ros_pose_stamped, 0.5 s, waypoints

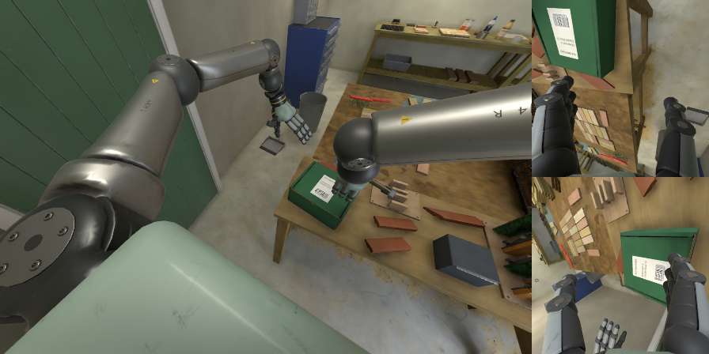R 561 -20 248, 65 -12 -75, -74 14 -66, 126, tips 0 -76 145, 23 74 147, 0 74 147, -23 74 147. L 691 252 208, 10 -39 -92, 16 91 -37, 126, tips 0 76 145, 23 -74 147, 0 -74 147, -23 -74 147. Base. Camera 122 40 670, 55 32 -78, 50 -86 0
right_pose: {position: {x: 0.5614, y: -0.0199, z: 0.2480}, orientation: {x: -0.598, y: 0.720, z: -0.268, w: 0.226}}
right_gripper: {position: 0.1261}
right_thumb: {thumb_x: 0.0000, thumb_y: -0.0759, thumb_z: 0.1450}
right_index: {index_x: 0.0230, index_y: 0.0744, index_z: 0.1468}
right_middle: {middle_x: 0.0000, middle_y: 0.0738, middle_z: 0.1469}
right_ring: {ring_x: -0.0230, ring_y: 0.0742, ring_z: 0.1467}
left_pose: {position: {x: 0.6913, y: 0.2520, z: 0.2078}, orientation: {x: 0.068, y: 0.976, z: -0.195, w: 0.065}}
left_gripper: {position: 0.1261}
left_thumb: {thumb_x: 0.0000, thumb_y: 0.0756, thumb_z: 0.1449}
left_index: {index_x: 0.0230, index_y: -0.0735, index_z: 0.1470}
left_middle: {middle_x: 0.0000, middle_y: -0.0738, middle_z: 0.1468}
left_ring: {ring_x: -0.0230, ring_y: -0.0743, ring_z: 0.1467}
base: {forward: 0.0000, left: 0.0000, turn_left: 0.000}

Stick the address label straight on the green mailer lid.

finished: true
